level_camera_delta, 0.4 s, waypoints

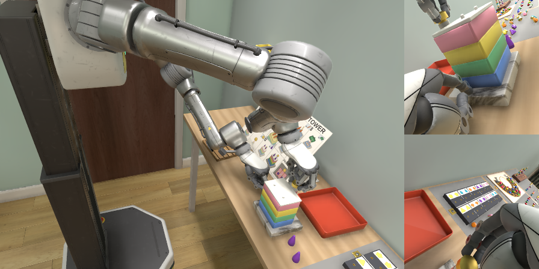R 334 584 587, 0 100 2, 64 1 -76, 21, tips 16 32 134, 26 69 135, 6 69 134, -11 47 60. L 244 735 686, 8 96 -25, -81 21 54, 0, tips 27 -85 102, 32 -120 130, 5 -44 71, -11 -41 63. Base. Camera 1550, 4 58 81, 100 -6 0

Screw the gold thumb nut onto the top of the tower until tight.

R499500499498568501485t502525491i498490497m500490496r500499500 L498504501502500502500t500500501i498511504m500500499r500500500 B500500500
